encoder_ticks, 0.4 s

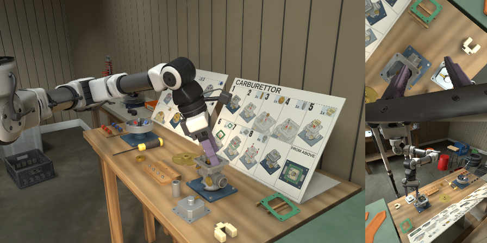R joints -58 83 79 124 103 85 -34, 709 -62 145, 33 -18 -93, -52 -86 -2, 65. Torso joints 646. Base. Camera 341 -644 462, 41 85 -32, 90 -44 -3
1391,2993,2944,3463,3216,3018,1665,65,646,0,0,2048

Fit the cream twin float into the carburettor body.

1579,3041,2989,3363,3080,3084,1966,66,646,0,0,2048
